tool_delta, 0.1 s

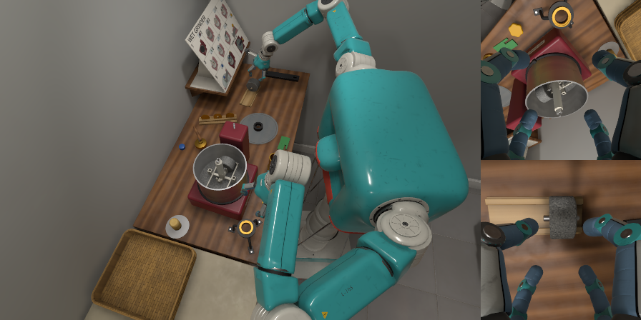R 40 920 1093, -26 95 19, 89 16 42, 60, tips 0 -37 123, 37 0 123, 0 37 123, -37 0 123. L 24 666 283, -24 96 12, -23 7 -97, 79, tips 0 47 123, 46 0 123, 0 -46 123, -46 0 123. Base. Camera 1885, -5 85 52, 100 5 0

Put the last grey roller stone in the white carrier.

R501501501501500501499t500500500i500500500m500500500r500500500 L500500500500500500499t500499500i500500500m500500500r500500500 B500500500
